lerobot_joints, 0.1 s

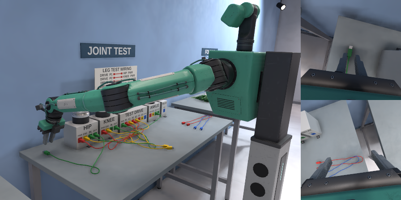R joints 113 83 -107 110 -96 75 -153, 556 -498 293, 38 0 -93, 0 -100 0, 110. L joints 62 67 -74 62 83 -55 6, 662 687 74, 37 7 -93, 20 -98 0, 22. Torso joints 691. Camera -418 1121 537, 67 -71 -22, -72 -70 4
{"right_j1.pos": 113.4, "right_j2.pos": 83.1, "right_j3.pos": -106.7, "right_j4.pos": 109.9, "right_j5.pos": -95.5, "right_j6.pos": 75.4, "right_j7.pos": -152.5, "right_grip.pos": 100, "left_j1.pos": 62.2, "left_j2.pos": 67.1, "left_j3.pos": -73.5, "left_j4.pos": 61.7, "left_j5.pos": 82.7, "left_j6.pos": -54.8, "left_j7.pos": 5.9, "left_grip.pos": 20, "t1.pos": 690.7}

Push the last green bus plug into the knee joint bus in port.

{"right_j1.pos": 113.5, "right_j2.pos": 83.2, "right_j3.pos": -106.6, "right_j4.pos": 110.0, "right_j5.pos": -95.5, "right_j6.pos": 75.5, "right_j7.pos": -152.5, "right_grip.pos": 100, "left_j1.pos": 61.5, "left_j2.pos": 65.1, "left_j3.pos": -73.3, "left_j4.pos": 58.4, "left_j5.pos": 82.7, "left_j6.pos": -53.7, "left_j7.pos": 4.6, "left_grip.pos": 20, "t1.pos": 690.8}
